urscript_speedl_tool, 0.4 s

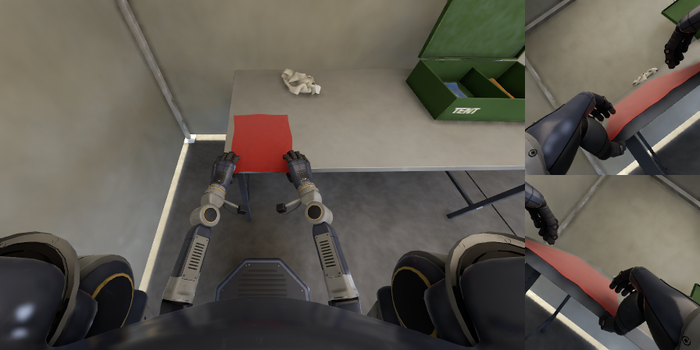R 98 556 400, -17 68 71, -16 -73 66, 54, tips 15 12 124, 21 81 125, 4 81 125, -13 82 122, -27 84 109. L -105 558 396, 16 68 71, -14 73 -67, 54, tips 15 -12 124, 21 -81 125, 4 -82 125, -12 -82 122, -27 -83 109. Base. Head 0 57. Camera 563, 0 84 54, 100 0 0

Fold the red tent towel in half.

speedl(in_tool([-0.001, 0.027, -0.020, 0.00, 0.00, 0.00]), a=5) # right
rq_move(115) # right
set_thumb([0.000, 0.003, 0.000]) # right
set_index([0.000, 0.000, 0.000]) # right
set_middle([0.000, 0.000, 0.000]) # right
set_ring([0.000, 0.000, 0.000]) # right
set_little([0.000, -0.002, -0.001]) # right
speedl(in_tool([-0.001, -0.026, -0.020, 0.00, 0.00, 0.00]), a=5) # left
rq_move(114) # left
set_thumb([0.000, -0.003, 0.000]) # left
set_index([0.000, 0.000, 0.000]) # left
set_middle([0.000, 0.003, 0.000]) # left
set_ring([0.000, 0.000, 0.000]) # left
set_little([0.000, 0.000, 0.000]) # left
set_base([0.000, 0.000, 0.000])
set_head([0.00, 0.00])
